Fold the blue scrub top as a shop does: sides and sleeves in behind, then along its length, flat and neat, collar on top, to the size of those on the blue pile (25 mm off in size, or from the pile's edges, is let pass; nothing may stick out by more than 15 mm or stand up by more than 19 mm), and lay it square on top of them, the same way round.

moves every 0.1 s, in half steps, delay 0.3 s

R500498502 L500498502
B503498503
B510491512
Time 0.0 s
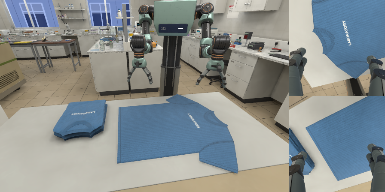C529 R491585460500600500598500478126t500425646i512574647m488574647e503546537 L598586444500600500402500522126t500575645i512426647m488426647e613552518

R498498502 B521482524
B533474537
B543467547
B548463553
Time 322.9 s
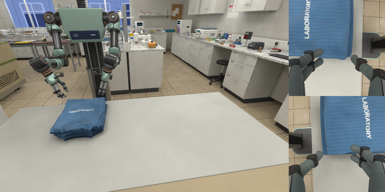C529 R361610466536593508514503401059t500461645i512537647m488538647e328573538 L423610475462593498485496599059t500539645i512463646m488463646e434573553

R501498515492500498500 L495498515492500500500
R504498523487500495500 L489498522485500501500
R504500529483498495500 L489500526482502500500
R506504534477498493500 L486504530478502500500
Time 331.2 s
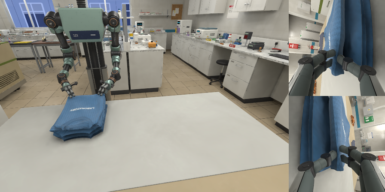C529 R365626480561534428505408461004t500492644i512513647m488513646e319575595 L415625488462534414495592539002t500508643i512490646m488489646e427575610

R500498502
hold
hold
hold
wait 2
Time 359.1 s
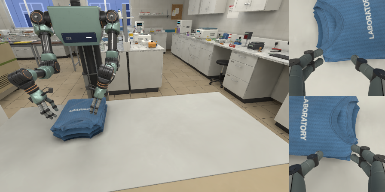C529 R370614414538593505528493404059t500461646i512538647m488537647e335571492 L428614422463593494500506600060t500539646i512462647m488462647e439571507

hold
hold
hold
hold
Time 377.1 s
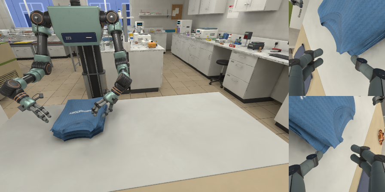C529 R364617405568571479555433450060t500461645i512538646m488538647e315574497 L435617415441571461539567563060t500539646i512463647m488462647e456574516

R505486517522516511500 L493486517523482496500
R504488519520516510500 L492490519525482497500
R504490519520518510500 L492490519525482497500
R506492522522518511500 L490490518523482496500
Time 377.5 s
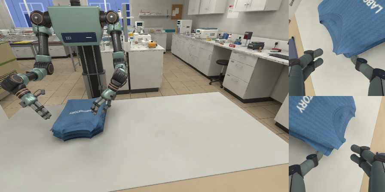C529 R364615408560578483552446434060t500461645i512538646m488538647e319575497 L434614417448578467532554578060t500539646i512463647m488462647e452575515

R506492522522518511500 L489492522524484495500
R507494524522516511500 L487494524524484495500
R507494526522518511500 L487494524523482496500
R507496528520518510500 L487496524523482496500
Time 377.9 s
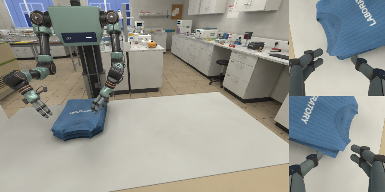C529 R365613412552585488546461421060t500461645i512538646m488538647e323575497 L432613421454585474522539589060t500539646i512462647m488462647e448575514

R507498528520516510500 L487498526523484496500
R509500528520514510500 L487498524521484496500
R507498524516514509500 L487500522519486496500
R506500522513512507500 L490500520515488497500
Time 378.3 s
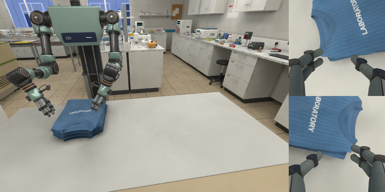C529 R366613417544590495538476410060t500461645i512538646m488538647e328575497 L430613426459590483511523597060t500539646i512462647m488462647e443575513

R505500517511510504500 L491498516513492498500
R503500515509506504500 L493500513509494498500
R502500511505504503500 L494500509506496499500
hold
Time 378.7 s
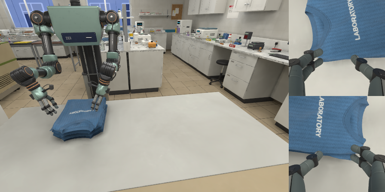C529 R367613422539592502530489405060t500461645i512538646m488538647e333575498 L428613430462592491502511599060t500539646i512462647m488462647e439574513

hold
hold
R500498500498498500500t500501500i500499500m500499500
R500498498496496499500t500506500i500496500m500496500
R501498494495494497500t500503500i500497500m500497500
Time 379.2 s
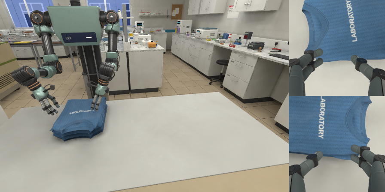C529 R368614423537593504528493404060t500461645i512538646m488538647e334575498 L427613432463593494500507600060t500539646i512462647m488462647e438574513

R502498490493492496500t500505500i500496500m500496500
R500498488491488496500t500511498i500491499m500491499
R501498486487486495500t500503500i500498500m500498500
R501498484485484495500t500498500
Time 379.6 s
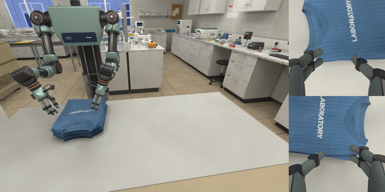C529 R368614422539592503531490405054t500464645i512535647m488535647e334575498 L427613432463593494500507600060t500539646i512462647m488462647e438574513

R504500482483482494500t500495501
R504500482483480494500m500502500
R502500482481480494500
R501502484481480494500
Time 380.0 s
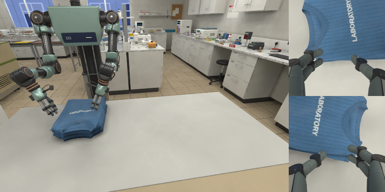C529 R368614418541591498540480410047t500468645i512532646m488532647e333574497 L427613431463593494500507600060t500539646i512462647m488462647e438574513

R501504484481480494500
R501504486483480494500
R501504486483482494500
R500506488481482494500
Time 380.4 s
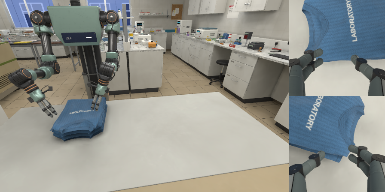C529 R369614414546589493551467420049t500466646i512532646m488533647e331574497 L427613431463593494500507600060t500539646i512462647m488462647e438574513

R502508490481480492500
R502508492481480492500
R500506492481480494500
R500508492483480494500
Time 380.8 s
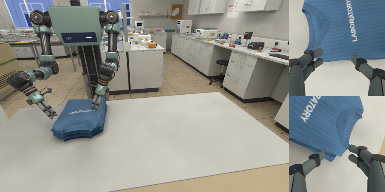C529 R369616411550586488559456433050t500466646i512532646m488533647e329574496 L427613431463593494500507600060t500539646i512462647m488462647e438574513

R500510492483480494500
R501510494483480494500
R501512496481482494500
R500512498481482492500
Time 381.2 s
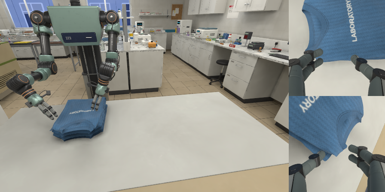C529 R370618409556581486566445448050t500466646i512532646m488533647e326575496 L427613432463593494500507600060t500539646i512462647m488462647e438574513

R498512500483482494500
R498512500485482495500
R500512500485484495500
R500508500489488496500
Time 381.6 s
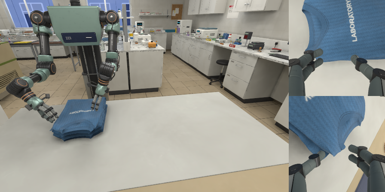C529 R370620408562577483569437465050t500466646i512532646m488533647e324575496 L427613432463593494500507600060t500539646i512462647m488462647e438574513

R500506502490490498500
R500504502492492498500
R500504502496494497500
R500504502498498500500
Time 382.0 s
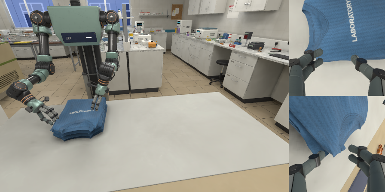C529 R370623407566573483570432478050t500466646i512532646m488533647e322574496 L427613431463593494500507600060t500539646i512462647m488462647e438574513

R502504502
R504506503
R504508503
R502508502
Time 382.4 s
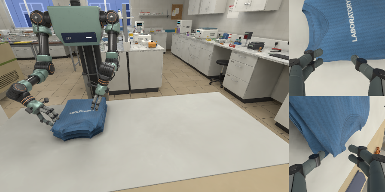C529 R370624407567572483570431483050t500466646i512532646m488533647e321574496 L427613431463593494500507600060t500539646i512462647m488462647e438574513

R502508502
R502506502
R502506502
R502502502
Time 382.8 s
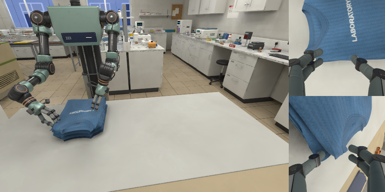C529 R370626407567572483570431483050t500466646i512532646m488533647e322574496 L427613432463593494500507600060t500539646i512462647m488462647e438574513

R504500503
R505498503
R507498504
R509498504
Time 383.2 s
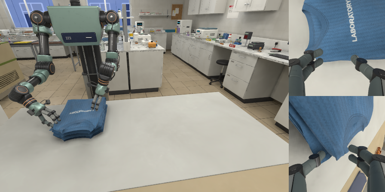C529 R371627407567572483570431483049t500466645i512532646m488533647e322574496 L427613432463593494500507600060t500539646i512462647m488462647e438574513

R509500504
R509498504
R511498504t500499500
R511498504
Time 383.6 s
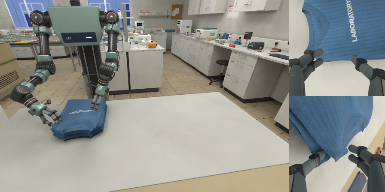C529 R372627408567572483570431483049t500466645i512532646m488533647e323574496 L427613432463593494500507600060t500539646i512462647m488462647e438574513

R509500504
R509500504
R509500504
R511498504
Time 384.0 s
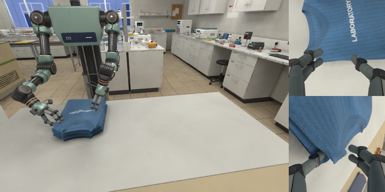C529 R374627408567572483570431483050t500466645i512532646m488533647e325575496 L427613432463593494500507600060t500539646i512462647m488462647e438574513

R511498504
R511498504
R507498504
R505498503
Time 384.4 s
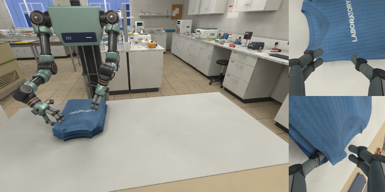C529 R376627408567572483570431483049t500466645i512532646m488533647e326575497 L427613432463593494500507600060t500539646i512462647m488462647e438574513

hold
R502500502
hold
hold
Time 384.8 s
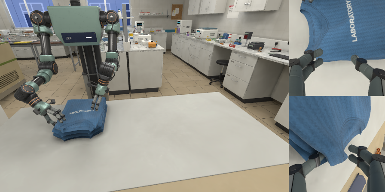C529 R377627409567572483570431483049t500466645i512532646m488533647e327575497 L427613432463593494500507600060t500539646i512462647m488462647e438574513

Rt500499501
hold
Rt500498501
hold
Rt500498500
hold
hold
hold
hold
Rt500498500
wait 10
Rt500497501
hold
hold
hold
hold
hold
hold
R500500502t500502500i500499500m500499500
R497500504t500506499i500495500m500495500
R497502504t500501500i500499500m500499500
R497500504t500506499i500495499m500495499
R497500504t500503500i500497500m500497500
R495500503
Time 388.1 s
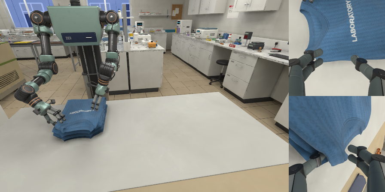C529 R377627409567573483570431483046t500468646i512531646m488532647e327575497 L427613432463593494500507600060t500539646i512462647m488462647e438574513

Rt500508498i500494499m500494499
R495500503t500504500i500496500m500495500
Rt500504500i500496500
R495500503t500502501i500497501m500497501
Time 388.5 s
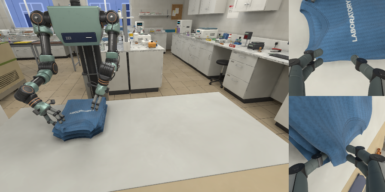C529 R376628409567572483570431483038t500473645i512527646m488528646e326575497 L427613432463593494500507600060t500539646i512462647m488462647e438574513

R498500502t500503501i500496501m500496501
R495500503t500503500i500496500m500495500
R497500504t500504500i500495500m500495500
R497500504t500505500i500495500m500494500
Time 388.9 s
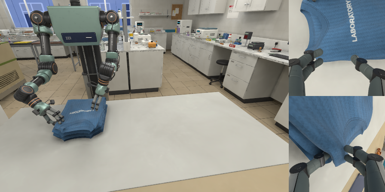C529 R375628409567572483570431483028t500478645i512522646m488523647e326575498 L427613432463593494500507600060t500539646i512462647m488462647e438574513

R497500504i500495500m500495500
R495500503t500504500i500495500m500494500
R495500503t500505500i500494500m500494500
R495500503t500503500i500498500m500498500
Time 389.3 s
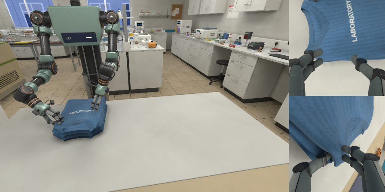C529 R375629409567572483570431483018t500482645i512517647m488517647e325575498 L427613432463593494500507600060t500539646i512462647m488462647e438574513

Rt500507498i500494498m500494498
Rt500513494i500489495m500489495
Rt500516492i500486494m500487494
Rm500488495
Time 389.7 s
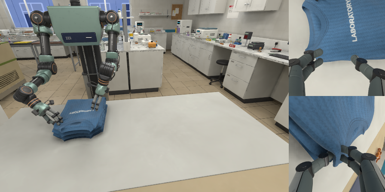C529 R374629410567572483570431483010t500486645i512513647m488513647e325575498 L427613432463593494500507600060t500539646i512462647m488462647e438574513

Rt500513494
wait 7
R498498502500500498500
R494496501
R492496500498500498500
R490496500498500498500
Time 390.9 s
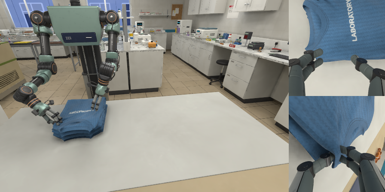C529 R374629410567572483570431483001t500491644i512509645m488509646e325575498 L427613432463593494500507600060t500539646i512462647m488462647e438574513

R489498502499500496500
R490498500
R488498500498500498500
R488496500498500498500
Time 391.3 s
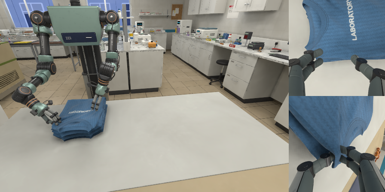C529 R372629409568571483569430483001t500491644i512509645m488509646e323575498 L427613432463593494500507600060t500539646i512462647m488462647e438574513

R487496502499500496500
R489496502
R490496500498500498500
R490498500498500498500
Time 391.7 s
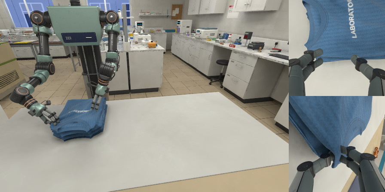C529 R370629409570569482567428483001t500491644i512509645m488509646e321575498 L427613432463593494500507600060t500539646i512462647m488462647e438574513

R490498500
R494498501500500498500
R496496501
hold
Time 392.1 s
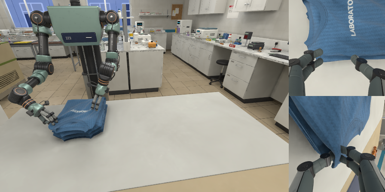C529 R368629409571568482566426484001t500491644i512509645m488509646e319575498 L427613432463593494500507600060t500539646i512462647m488462647e438574513

hold
hold
hold
hold
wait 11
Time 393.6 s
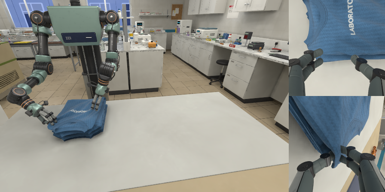C529 R367628409572567482565426484001t500491644i512509645m488509646e318575497 L427613432463593494500507600060t500539646i512462647m488462647e438574513

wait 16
L500498500498502500500t500495500i500504500m500505500
L500498498496504499500t500495499i500503500m500503500
L501496494494506501500t500497500i500503500m500503500
L500496492492508500500t500495499i500504499m500504499
L500498488488510500500t500490498i500508499m500508499
L498498487485514501500t500498500i500502500m500502500
L499500485485516501500t500503501i500499501m500499501
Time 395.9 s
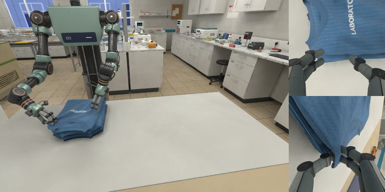C529 R367628409572567482565426484001t500491644i512509645m488509646e318575497 L427613430463592492503510599053t500535645i512465647m488465647e438574513

L499500484484518501500
L500500482482520500500
L500500482479520502500t500501500i500499500m500499500
L499502484479520502500
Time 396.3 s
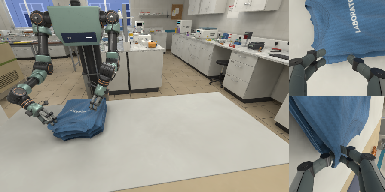C529 R367628409572567482565426484001t500491644i512509645m488509646e318575497 L426613427461591487513519597047t500532645i512468647m488468647e438574512

L501504486480520500500
L501504486482520500500
L500504488482520500500
L500504488479520502500
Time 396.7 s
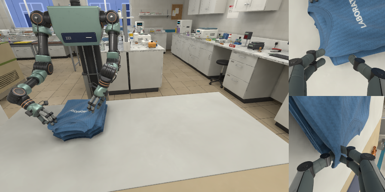C529 R367628409572567482565426484001t500491644i512509645m488509646e318575497 L426614423458589481526532591050t500534646i512467647m488467647e440574512

L500508490481520502500
L500508492481520502500
L502508492480518500500
L501510494480518500500
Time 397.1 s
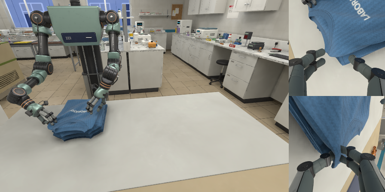C529 R367628409572567482565426484001t500491644i512509645m488509646e318575497 L426615420454585475538544581050t500534646i512467647m488467647e442574513

L499510494482520500500
L499510496482520500500
L501512496482520500500
L502514498481520502500
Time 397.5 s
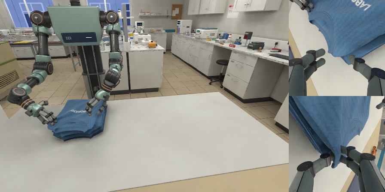C529 R367628409572567482565426484001t500491644i512509645m488509646e318575497 L426617418450581470548555568050t500534646i512467647m488467647e444575514

L500512498481518502500
L500512498482516500500
L500510500486516499500
R499498504 L502508502488514500500
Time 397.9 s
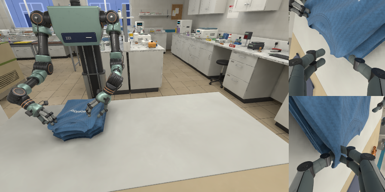C529 R367628409572567482565426484001t500491644i512509645m488509646e318575497 L426620416445577467557563553050t500534646i512467647m488467647e446575514

L502508502489510502500
L500506502492506500500
L500504502494504501500
L498502502
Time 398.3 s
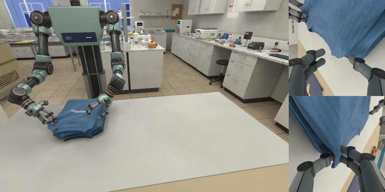C529 R367628409572567482565426484001t500491644i512509645m488509646e318575498 L426622416442574466562568540050t500534646i512467647m488467647e448575515

L500504502500502500500
L498506502
L498508502
L498510502
